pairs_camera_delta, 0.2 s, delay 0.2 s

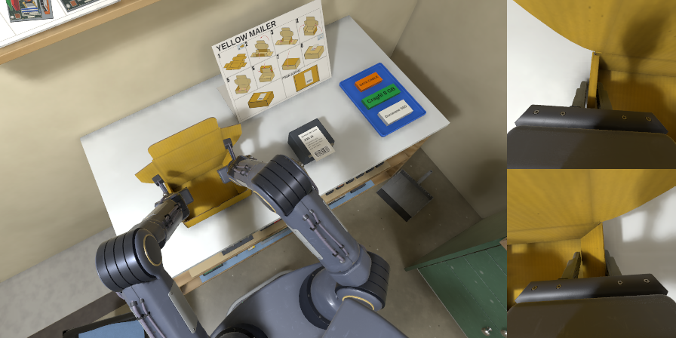R -76 -3 1144, -20 -4 98, 88 -45 16, 41. L -267 99 1117, -23 -4 97, 87 -46 18, 18. Base. Camera 1078, -3 -40 -92

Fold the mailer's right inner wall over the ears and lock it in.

R: position x=+4 y=-5 z=+5 rotation rx=+0.8 ry=-0.1 rz=+0.1 grip=-10 | L: position x=-2 y=+0 z=+10 rotation rx=+0.4 ry=-1.4 rz=+0.9 | base forward=+0 left=+0 turn_left=+0.0
